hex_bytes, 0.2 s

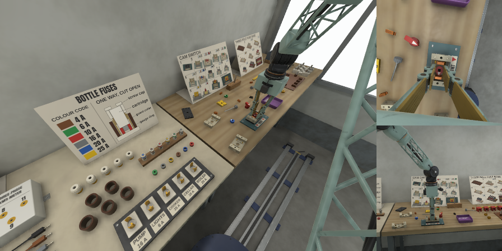R 413 552 628, 0 100 0, 68 0 -73, 23. Base. Camera 602, 0 72 69, 100 0 0

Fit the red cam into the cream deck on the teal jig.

800800800800800800CF1800800800
